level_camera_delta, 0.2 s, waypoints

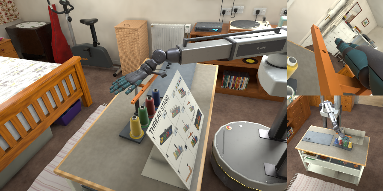R -107 524 721, -37 91 -18, -73 -41 -55, 26, tips 55 104 75, 27 141 92, 4 150 97, -17 141 93, -40 120 81. Base. Camera 703, -5 59 81, 100 8 0

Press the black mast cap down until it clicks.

R499516497497500502499t501499499i500500500m500499500r500499500 B500501500
